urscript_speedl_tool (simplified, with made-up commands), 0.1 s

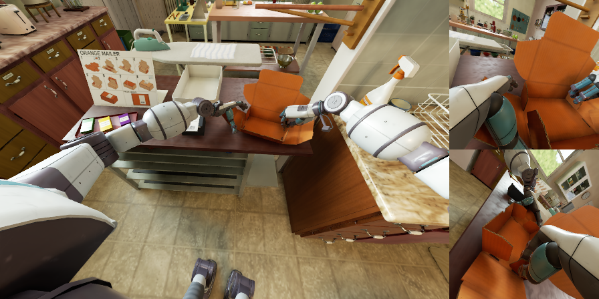R 330 574 567, 1 96 28, -90 -11 42, 0, tips 22 48 153, 31 65 154, 6 66 154. L 99 596 616, 69 68 -25, -35 0 -94, 119, tips 21 44 130, 30 -160 131, 6 -160 131. Base. Head 18 55. Camera 624, 0 82 58, 100 0 0

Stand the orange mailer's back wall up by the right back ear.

right: speedl(in_tool([0.000, 0.000, 0.000, 0.00, 0.00, 0.00]), a=5)
right: rq_move(254)
right: set_thumb([0.000, 0.000, 0.000])
right: set_index([0.000, 0.000, 0.000])
right: set_middle([0.000, 0.000, 0.000])
left: speedl(in_tool([0.036, 0.003, 0.062, 0.00, 0.00, 0.00]), a=5)
left: rq_move(0)
left: set_thumb([0.000, 0.000, 0.000])
left: set_index([0.000, 0.000, 0.000])
left: set_middle([0.000, 0.000, 0.000])
set_base([0.000, 0.000, 0.00])
set_head([0.00, 0.00])
